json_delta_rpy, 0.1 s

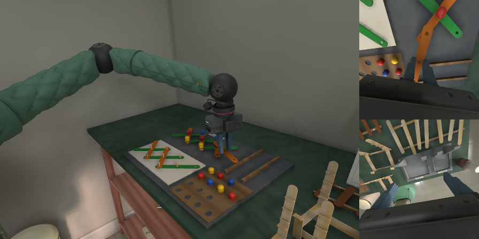R 679 -510 255, 0 0 -100, 0 -100 0, 110. L 773 43 68, 1 0 -100, 96 -29 1, 17. Base. Camera 309 -445 422, 49 80 -34, 83 -54 -9

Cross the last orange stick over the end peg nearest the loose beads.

{"left": {"position": {"x": -21.2, "y": 13.2, "z": -0.2}, "rotation": {"roll": 0.1, "pitch": 0.0, "yaw": -3.6}, "grip": 0.00}}
